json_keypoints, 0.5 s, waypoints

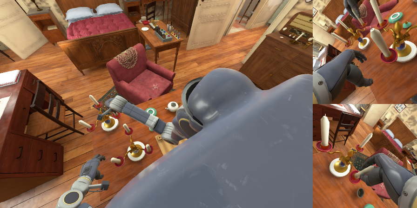R 529 -88 247, 8 3 -100, 100 4 8, 10, tips 16 35 123, 25 58 124, 8 61 125, -10 43 56, -22 41 51. L 300 151 204, 0 0 -100, -86 51 0, 65, tips 15 -6 124, 24 -87 126, 6 -87 125, -10 -40 66, -22 -39 60. Base. Head -45 57. Camera 78 -49 872, 38 -38 -84, -71 -71 0
{"right": {"points": [519.6, -91.5, 366.6, 514.4, -88.8, 245.8, 544.1, -87.6, 248.2], "thumb": [16.3, 34.6, 123.4], "index": [24.8, 58.0, 124.5], "middle": [7.6, 60.7, 124.9], "ring": [-10.1, 43.4, 55.7], "little": [-21.8, 41.4, 51.1]}, "left": {"points": [299.7, 151.0, 324.0, 263.3, 172.3, 203.8, 336.8, 128.9, 204.2], "thumb": [14.8, -6.5, 124.4], "index": [23.9, -86.9, 125.6], "middle": [6.4, -86.7, 125.4], "ring": [-10.2, -40.2, 65.9], "little": [-21.6, -38.8, 59.8]}, "base": [0.0, 0.0, 0.000], "head": [-0.785, 1.001]}

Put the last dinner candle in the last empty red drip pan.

{"right": {"points": [521.0, -89.9, 366.3, 512.0, -87.4, 245.5, 545.4, -86.0, 247.7], "thumb": [16.2, 31.9, 123.5], "index": [25.2, 60.3, 124.6], "middle": [7.4, 63.0, 125.0], "ring": [-10.3, 43.7, 55.5], "little": [-21.1, 40.5, 51.8]}, "left": {"points": [302.1, 151.1, 323.4, 265.4, 172.4, 203.3, 339.1, 128.9, 203.5], "thumb": [14.9, -6.1, 124.4], "index": [23.9, -87.1, 125.6], "middle": [6.4, -86.9, 125.4], "ring": [-10.3, -40.3, 65.1], "little": [-21.3, -38.7, 59.9]}, "base": [-0.1, 0.0, 0.000]}
